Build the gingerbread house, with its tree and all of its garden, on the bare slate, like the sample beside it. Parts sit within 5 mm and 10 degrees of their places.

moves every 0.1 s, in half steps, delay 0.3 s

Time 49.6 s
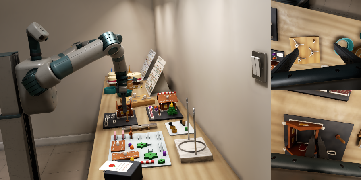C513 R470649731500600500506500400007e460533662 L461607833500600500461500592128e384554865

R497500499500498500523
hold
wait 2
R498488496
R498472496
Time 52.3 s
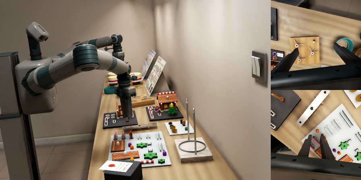C513 R477635651500600501568501427030e438543576 L461607832500600500461500592128e384555865

R510528372500470500500
R509530381500472500500
R508532399498476501500e452544457
R505528424497482499500e470536474
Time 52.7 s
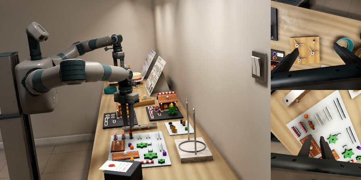C513 R479639628500600501581500441030e425554562 L461607832500600500461500592128e384554865

R503524451497488499500e483524485
R501516476e492516492
Re499506498
R498502496
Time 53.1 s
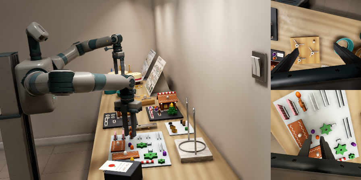C513 R481645611500600500588500452030e418560556 L461607832500600500461500592128e384555865

hold
hold
hold
R498498501
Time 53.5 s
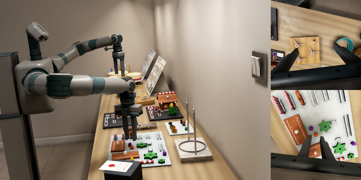C513 R481646609500600500589500454030e418561555 L461607832500600500461500592128e384555865

R499498503
hold
R497498503
hold
R498498501
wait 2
